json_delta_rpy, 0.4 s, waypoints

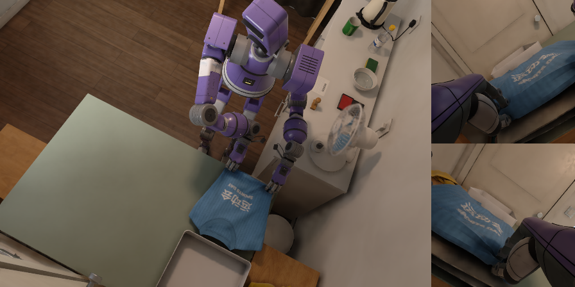R 400 67 861, 42 -6 -91, 89 -15 42, 2, tips 19 32 124, 22 50 126, 4 47 126, -13 47 122. L 430 262 859, 41 -7 -91, -90 14 -42, 1, tips 17 -43 122, 26 -59 126, 4 -60 127, -13 -52 122. Base. Camera 1031 -108 2426, -42 3 -91, -28 95 16

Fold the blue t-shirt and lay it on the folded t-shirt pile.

{"right": {"position": {"x": -8.0, "y": 1.2, "z": -7.6}, "rotation": {"roll": -0.2, "pitch": 1.1, "yaw": 0.3}, "grip": 0.00, "thumb": {"thumb_x": 0.9, "thumb_y": 35.5, "thumb_z": -16.2}, "index": {"index_x": -3.6, "index_y": -22.8, "index_z": -11.8}, "middle": {"middle_x": 1.8, "middle_y": -11.6, "middle_z": -6.6}, "ring": {"ring_x": 0.0, "ring_y": -0.1, "ring_z": -0.1}}, "left": {"position": {"x": -6.6, "y": 0.9, "z": -6.6}, "rotation": {"roll": 0.0, "pitch": 0.8, "yaw": 0.0}, "grip": 0.00, "thumb": {"thumb_x": 2.3, "thumb_y": -26.5, "thumb_z": -14.1}, "index": {"index_x": -6.2, "index_y": 20.1, "index_z": -9.2}, "middle": {"middle_x": 0.1, "middle_y": 14.2, "middle_z": -6.9}, "ring": {"ring_x": 0.2, "ring_y": 1.2, "ring_z": -0.5}}, "base": {"forward": 0.0, "left": -0.1, "turn_left": 0.0}}
